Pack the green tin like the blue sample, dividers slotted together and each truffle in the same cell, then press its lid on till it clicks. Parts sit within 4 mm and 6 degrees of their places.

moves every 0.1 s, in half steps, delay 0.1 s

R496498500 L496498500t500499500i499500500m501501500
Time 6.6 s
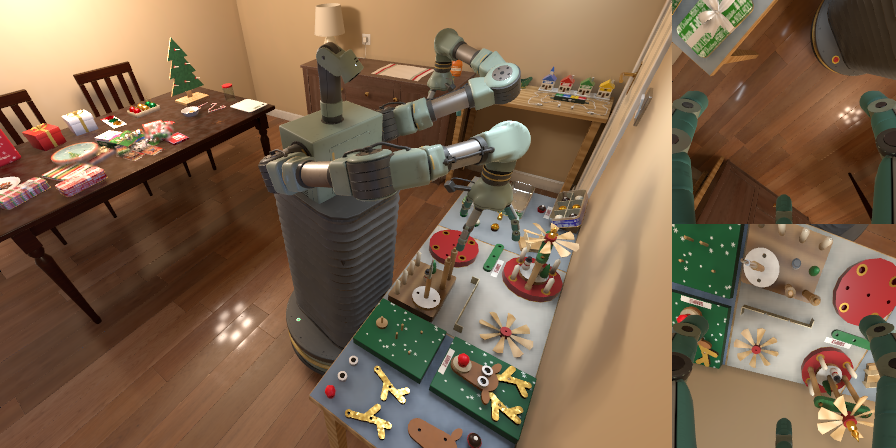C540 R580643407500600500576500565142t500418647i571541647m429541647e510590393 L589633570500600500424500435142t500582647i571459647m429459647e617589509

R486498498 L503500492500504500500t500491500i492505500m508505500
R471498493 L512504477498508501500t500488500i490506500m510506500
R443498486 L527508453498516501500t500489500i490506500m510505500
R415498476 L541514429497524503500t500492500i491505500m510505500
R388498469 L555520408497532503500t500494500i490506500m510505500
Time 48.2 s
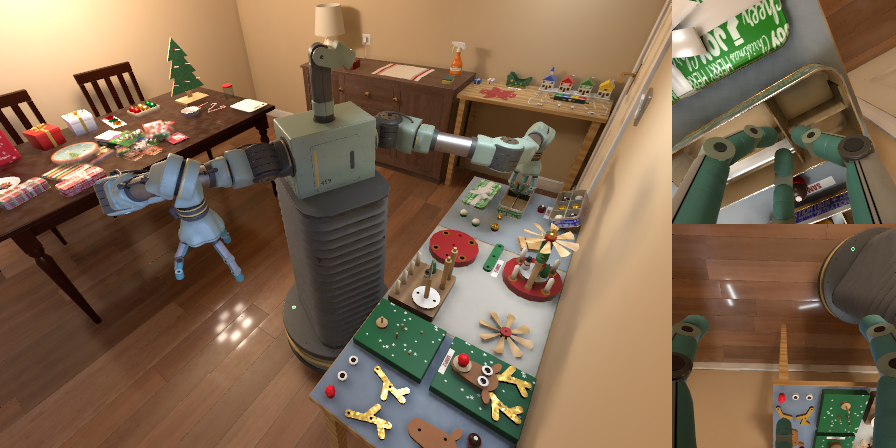C540 R418643388500600500591500542142t500418647i571541647m429541647e361611419 L672702528502600502559497580017t500518647i513491647m487492646e619633481

Lt500499500m499500500
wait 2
L499484502
L501472504502500499500
L504470509508500494500
L509480513513500491500
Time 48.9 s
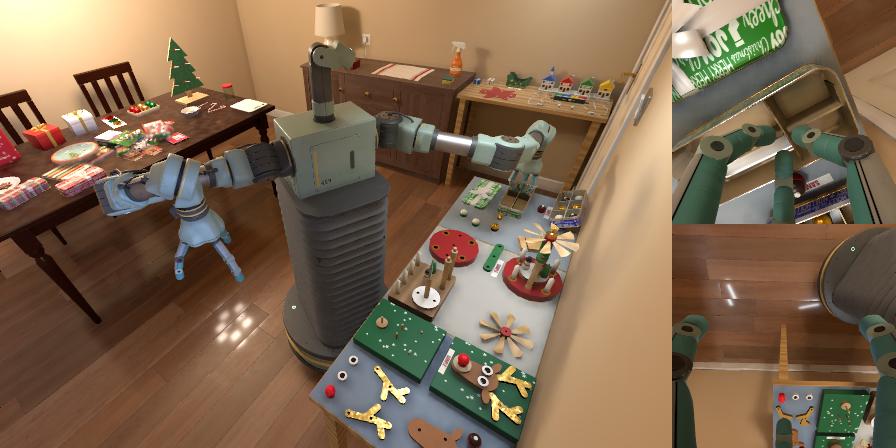C540 R419643388500600500591500542142t500418647i571541647m429541647e361611419 L673700529503600503559496580018t500517647i514491647m485491647e619632481

L507498512
L506512510
L500520506
L499522504
L499514502
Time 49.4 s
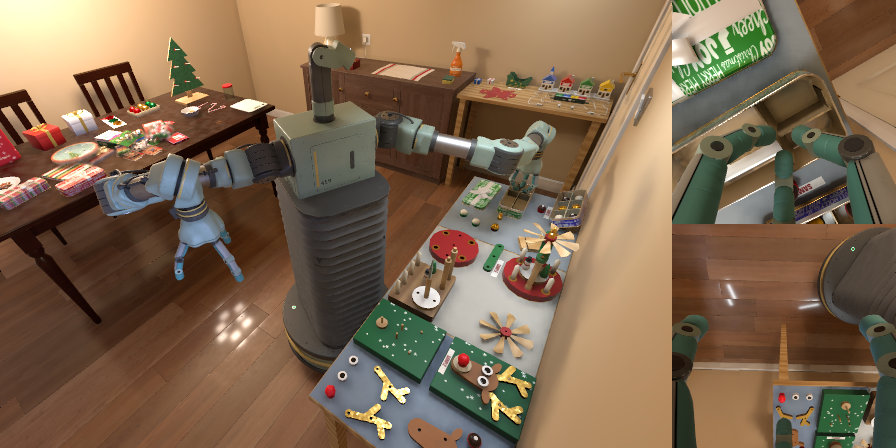C540 R418643388500600500591500542142t500418647i571541647m429541647e361611419 L674701530506599508559490580018t500517647i514491647m485491647e619634479

hold
hold
hold
Li501500500
hold
L500492500t500504500i505497501m496497501
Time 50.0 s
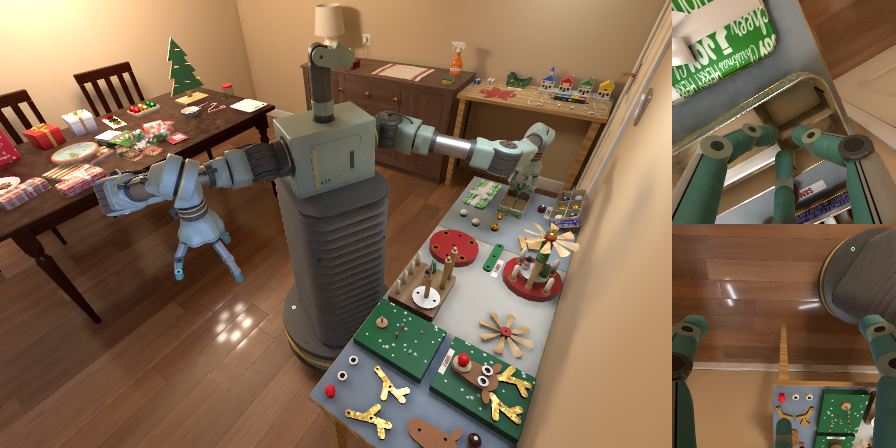C540 R418643388500600500591500542142t500418647i571541647m429541647e361611419 L674702530506599508559490580018t500517647i514492646m485492646e618635480

L499476502i506497501m495497501
L498454491500504500500m495497501
L494434476500512500500i501499500m498499500
L490436446498526499500m500500499
L484456411498542501500
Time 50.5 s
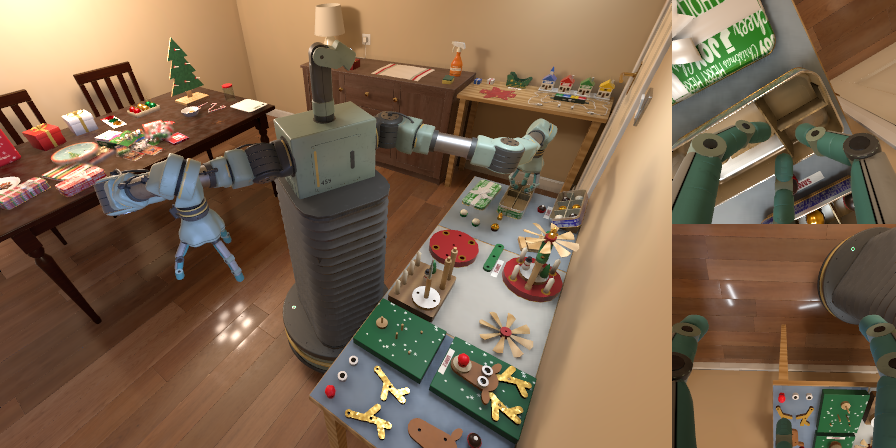C540 R419643388500600500591500542142t500418647i571541647m429541647e361611419 L674697529506599508561490579028t500521647i520489647m481489647e618631478

L481480385497554503500
L481496371497560505500
L479502368497562505500e453474428
L480504366497562505500
L480502366498562506500
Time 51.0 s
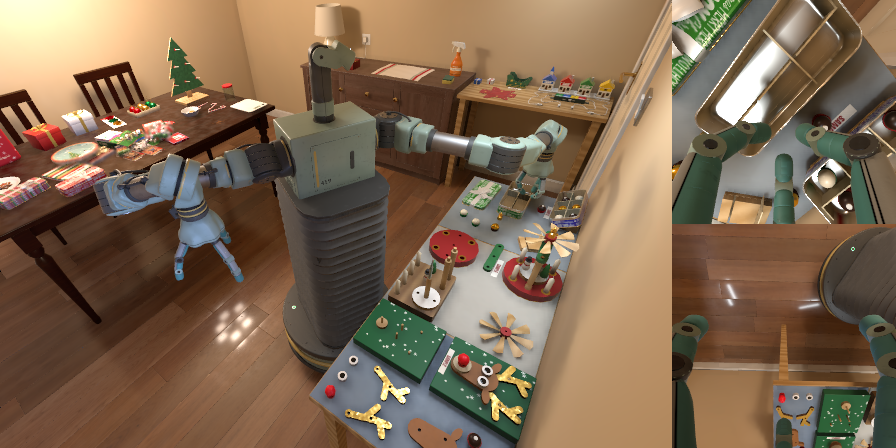C540 R418643388500600500591500542142t500418647i571541647m429541647e361611419 L671692507506600504584493553027t500521647i519489647m482489646e611624464

L478504366498562506500
L480502366498564506500
L480502366498564506500
L481502371498562506500
L480502379498556506500
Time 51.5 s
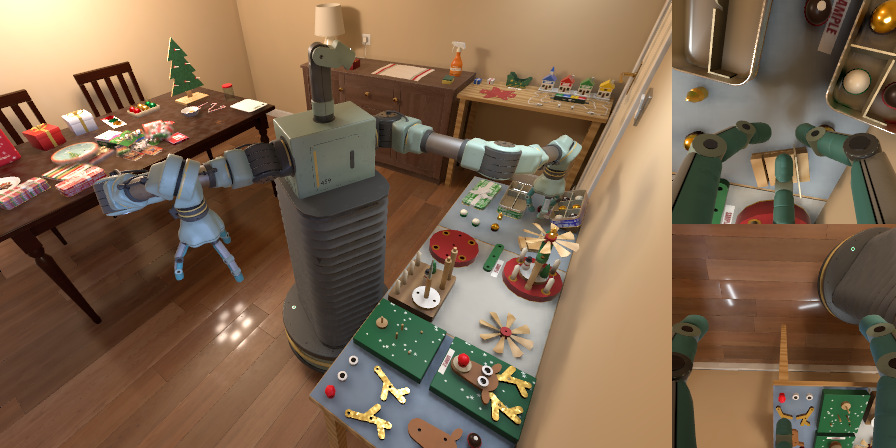C540 R418643388500600500591500542142t500418647i571541647m429541647e361611419 L667693480503600501599497512027t500521647i519489647m482489646e602621452

L484502398499548504500
L487502424499536504500
L492500452499524502500
L496500476i499501500
hold
